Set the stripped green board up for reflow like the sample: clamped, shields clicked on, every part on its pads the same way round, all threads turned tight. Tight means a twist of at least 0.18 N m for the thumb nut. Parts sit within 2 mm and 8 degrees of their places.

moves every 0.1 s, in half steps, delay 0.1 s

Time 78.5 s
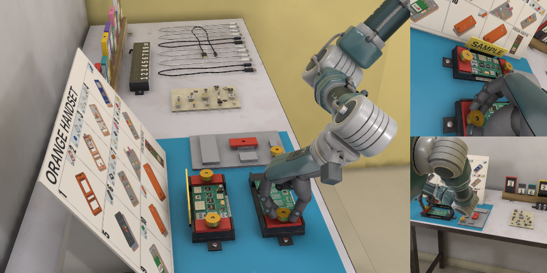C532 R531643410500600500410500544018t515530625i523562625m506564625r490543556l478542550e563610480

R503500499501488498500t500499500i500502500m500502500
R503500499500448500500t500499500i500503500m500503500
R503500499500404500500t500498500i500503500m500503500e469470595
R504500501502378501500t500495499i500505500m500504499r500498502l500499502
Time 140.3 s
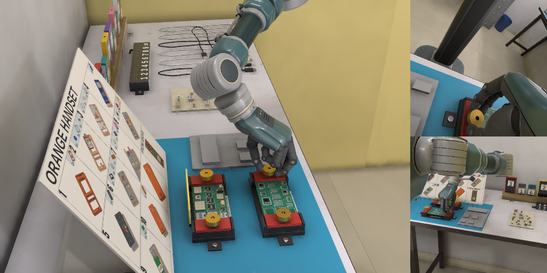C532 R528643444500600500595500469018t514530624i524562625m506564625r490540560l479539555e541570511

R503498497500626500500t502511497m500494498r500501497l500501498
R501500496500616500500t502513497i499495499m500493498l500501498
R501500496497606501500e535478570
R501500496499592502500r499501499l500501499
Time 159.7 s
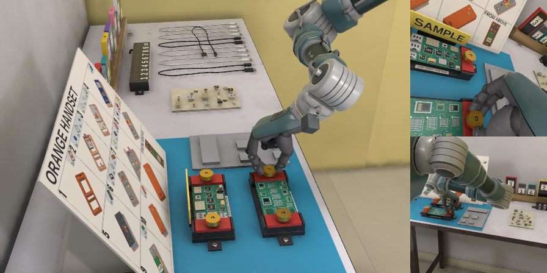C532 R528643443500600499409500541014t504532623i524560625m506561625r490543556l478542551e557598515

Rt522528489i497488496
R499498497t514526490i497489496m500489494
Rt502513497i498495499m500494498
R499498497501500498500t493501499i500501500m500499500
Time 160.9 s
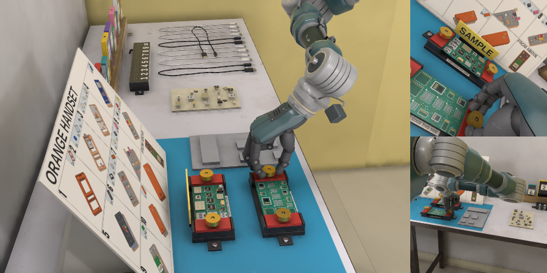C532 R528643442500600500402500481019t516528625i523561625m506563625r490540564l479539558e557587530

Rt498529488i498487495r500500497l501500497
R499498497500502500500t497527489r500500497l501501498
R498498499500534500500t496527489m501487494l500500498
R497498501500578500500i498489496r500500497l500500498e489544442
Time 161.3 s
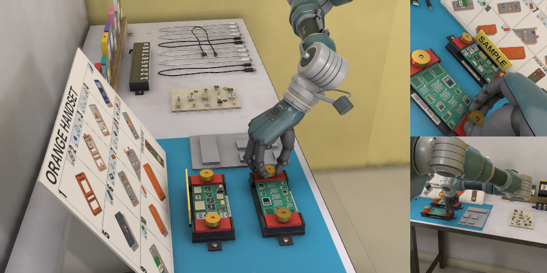C532 R529643442500600500407500464014t520532624i524559624m505562625r490540561l479540555e558585534

R497498501500608500500
R497498503502618501500t498527489i498491497r500501498l500501498
R500498506502588501500e499546422
R501498507503544499500t506527490i498494498m498483493r499501498
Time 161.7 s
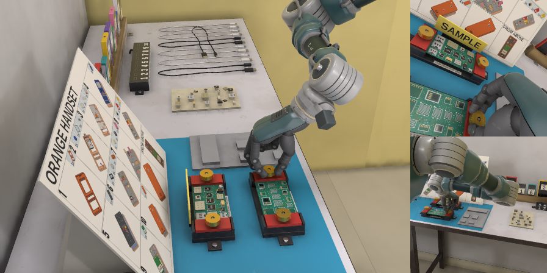C532 R528643441500600499403500525014t511532624i524557624m507565625r491540558l479540553e557596519

R503498510503514499500t510527490m497482492r499501499l500501499
hold
Rt512527490r500502499l500501499
Rt508518494i499496498m500488495r500501499
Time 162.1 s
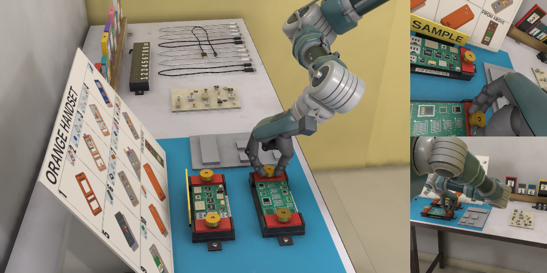C532 R528643441500600499410500543014t508532624i523557624m506566625r490542557l478541551e557598514

R501500507503500499500t501504499i500499500m500497499r500499500l500499500
Rt499500500i500501500m500501500l500499501
R501500507502500501500t499499500i500501500m500502500
R502500505500486500500t499499500i500502500m500502500
R504500501501444498500t499499499m500503500
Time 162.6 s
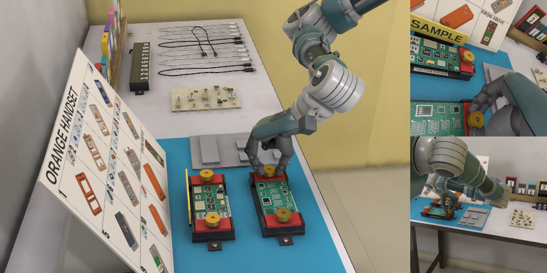C532 R528643442499600500410500543019t509529624i524559624m506567626r490541556l478541552e557598515

R504500501503406499500t507503500i500503501m500495500r500499510l501498508e502444587
R504500500502384501500t507502500
R504500500500394500500
R503500499500436500500t502502500m500494500e507458552
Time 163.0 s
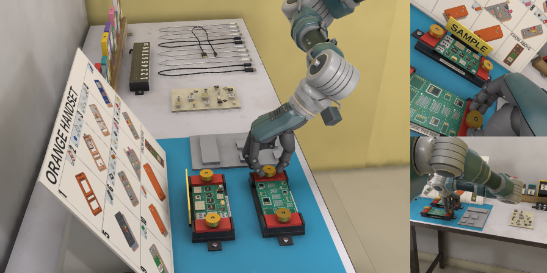C532 R528643443500600500400500491021t513527624i524562625m507564626r490540564l479539558e557589528

Rt500510498i499495499m499496498r500500499
R504498495500498500500t501521494i498489497m499492496r500500497l501500498
R503498497498516499500t502526491i498487496m499491495
R501500496498556499500t503524492i498489496r500500497l501500497
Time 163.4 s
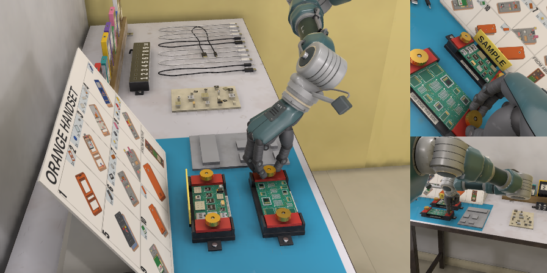C532 R528643443500600500407500464018t514529624i524562625m506561625r490540565l479539559e558584534

R501500496500594500500t504526490i498487495m500490495r500500497l501500497e489556425
R499498497500616500500t506528489i498486494m500488494
R500498500502606501500t510528489i498487495r500500497l500500498
R502498501502566501500t514528489i497489496m499485493r500500497l500500498
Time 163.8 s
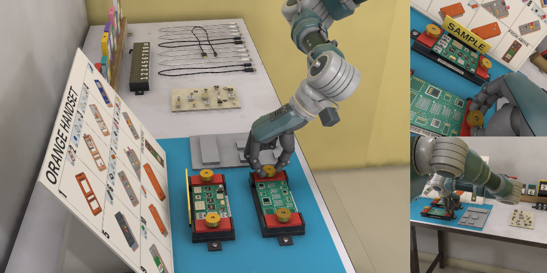C532 R528643442500600499401501516015t506531623i524559624m507563625r490540561l479539556e557593522

Rt518527490i497491497l500500498
R503496499500506500500t519527490i497490496r500501497l500501498
hold
R501498498t515525492m498486494
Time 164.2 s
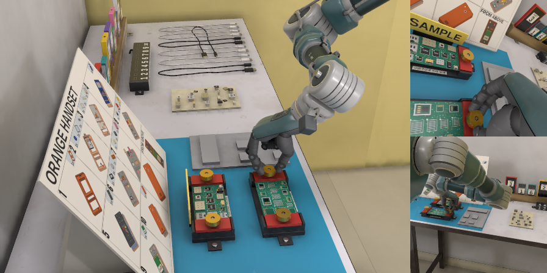C532 R528643443500600500410500543014t505532623i525560625m507563625r490540558l479539553e557598515

Rt508512497i498495498m499494497r500500501
Rt494501499i500501500m501500500r500499501l500499501
Rt495500499m501501500
Rt496499499i500502500m501501500
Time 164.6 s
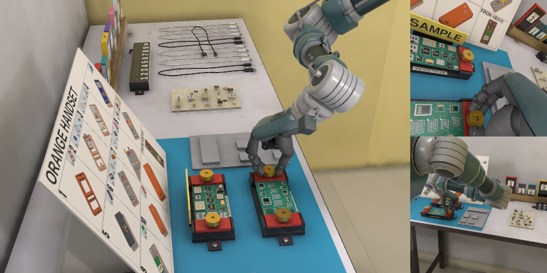C532 R528643442500600499410500543017t508530624i525560625m506564625r490540558l479540553e557598515

Rt498499499i500502500m500502500
Rt499498499i500504500m500504499
Rt505491500i500510500m500509499r500500502l500500503
Rt508492501i499509500m500506500r500501505
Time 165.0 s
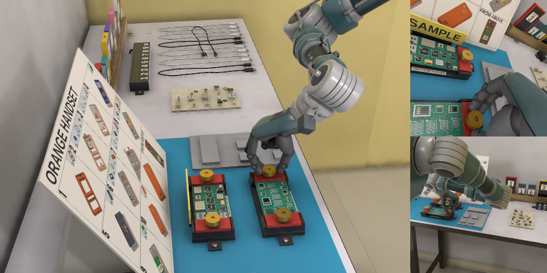C532 R528643443500600500410500544022t505528623i525563625m507566625r490540558l478539553e557598515

Rt508495502l501499503
Rt505499501l501500502
R503494499500486500500m499500500r500500502l501500502
R503486499500466500500t502501500i500500501r500500502e492472531
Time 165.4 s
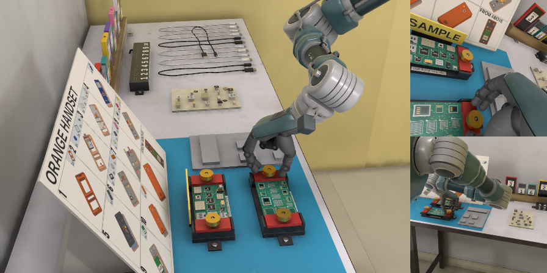C532 R528643443500600500410500544037t513521624i524572625m507572625r490540563l479538557e557598515

R501476498502444501500l500500502e490456552
R501470498501430503500r500500502e493446566
R503468499500422500500e501442574
R503468499500420500500e506440576
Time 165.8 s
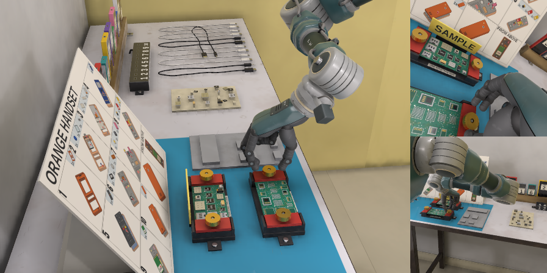C532 R528639443500600500401500511036t515521624i524572626m506572625r490540565l479538559e556591523

R501470498500428500500e509446564
R501476498500442500500e509456549
R503484499498466499500e507472531
R503492499498486499500
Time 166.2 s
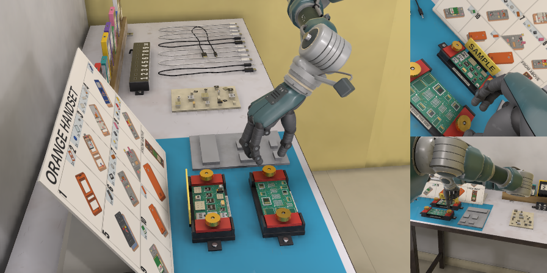C532 R528634443500600501407500463036t515522624i524572626m506572625r490540566l479538559e557581535

hold
R501500498
hold
hold
hold
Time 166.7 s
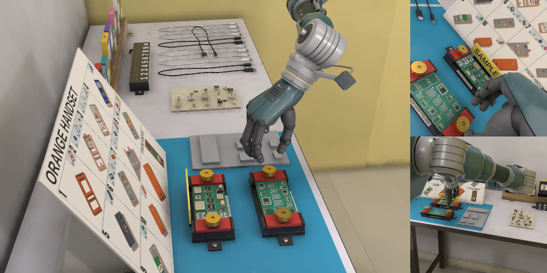C532 R528633443500600500410500457036t515522624i524572626m506572625r490540566l479538559e557579537

Rt500498501i499503501m500498499
Rt500490502i498513502m499487492
Rt500478501i496524500m499478477
Rt501472499i494526498m500474460
Rt500476497i494520496m501485461
Ri495510497m501494477
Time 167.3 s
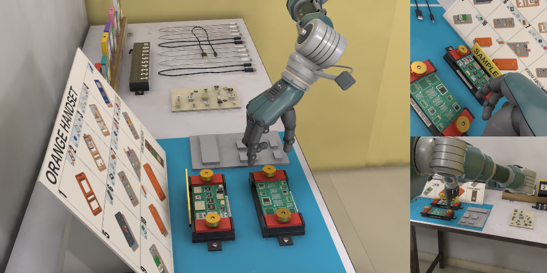C532 R528633443500600500410500457056t515501626i520595627m505549601r490540566l479538559e557579537

Rm501500489
hold
hold
R502484501
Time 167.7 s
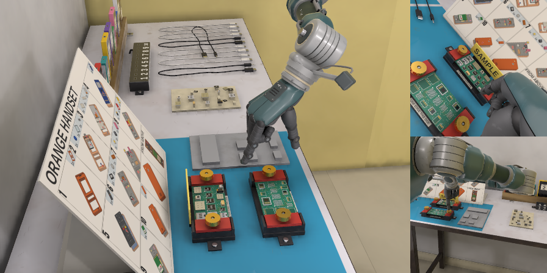C532 R528633443500600500410500457070t515488623i515602625m506544575r490540566l479538559e557579537

R501466507t500501500i500499500
R493460538500506496500t500506502i500493501
R485474576500510489500t500512501i500489500
R475488606498516484500t500514500
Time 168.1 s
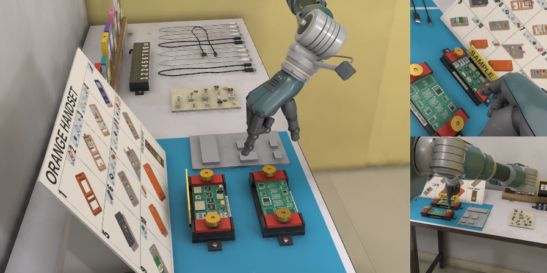C532 R528628445501600500409501458066t515489623i515597626m506544575r490540566l479538559e558576539

R474502619498516484500t500511498e566452582
R475508623496518483500t500509493i500494490
R475508623496518483500t501511487i501489483
R473508623496518483500t501511485i501489484
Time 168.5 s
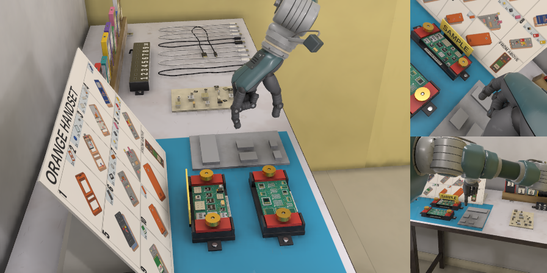C532 R523628469512599497406511468045t515505622i515588624m506544575r490540566l479538559e570567555

R473508623496518483500t501511489i501491491
R475510623496518483500t501512494i501490497
R474510625496518483500i501489500
R474508625493518484500t501510499i501489500
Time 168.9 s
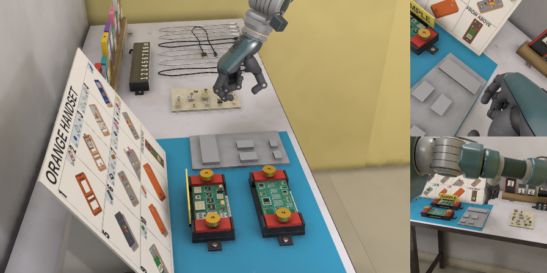C532 R517629494523597491404521480024t516520607i516573608m506544575r490540566l479538559e583561565

R474508625493518484500i501495500
R474508625493518484500i501496500
R475508623493516484500i500499499
R475510623491518486500t500498499i501493498m500500498r500500499l500501499e504496501
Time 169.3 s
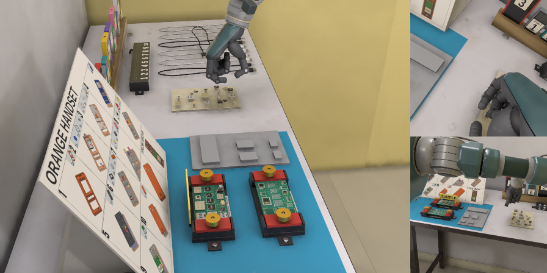C532 R512631519533593483406532491009t517530606i518564608m506544575r490540566l479538559e590558568

R476510624491518486500t500499500i500499500m499500500r499500500l500501500e493500497
R476508620493516486500t500501500i500499500e480504492
R478508610494514489500t501508498i501495498m500500499r500500498l500500499
R482504588495512491500t500502500i500501500m501500500r501500500l500500501
